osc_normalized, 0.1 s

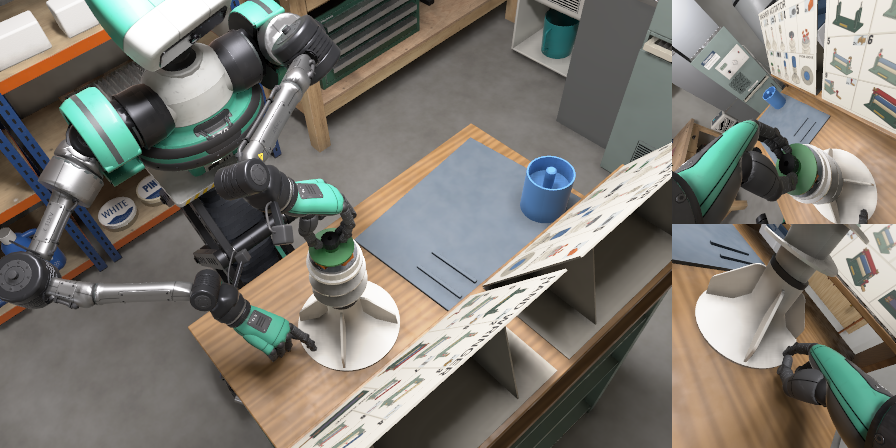R 475 -156 880, 3 2 -100, 87 49 3, 0, tips 33 78 94, 29 110 121, 5 41 64, -10 38 59, -22 38 55. L 521 -19 1171, -1 0 -100, -26 -97 0, 27, tips 15 -25 124, 24 -67 125, 7 -67 125, -10 -40 66, -22 -39 60. Base. Camera 1040 -304 1964, -53 31 -79, 63 77 -12

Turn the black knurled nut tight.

[0.000, 0.000, 0.000, 0.000, 0.000, 0.000, 1.00, 0.000, 0.000, 0.000, 0.000, 0.000, 0.000, 0.000, 0.000, 0.000, 0.000, 0.000, 0.000, 0.000, 0.000, 0.000, -0.004, 0.000, 0.006, -0.001, -0.007, 0.102, 0.52, 0.000, -0.009, 0.000, 0.000, 0.009, 0.000, 0.000, -0.006, 0.000, 0.000, 0.000, 0.000, 0.000, 0.000, 0.000, 0.000, 0.000, 0.000]
